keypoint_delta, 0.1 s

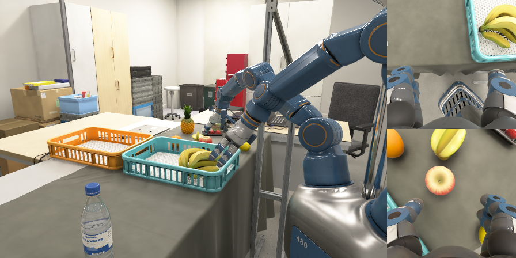R 121 401 1460, -17 93 32, 86 -2 52, 92, tips 0 -58 116, 15 56 118, -15 57 117. L 105 295 824, -50 83 25, 44 0 90, 115, tips 0 72 115, 15 -71 117, -15 -71 118. Camera 516, 0 26 96, 100 0 0

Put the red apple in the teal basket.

R479501508492497502503500502t500501500i500500500m500499500 L500500500t500500500i500500500m500500499
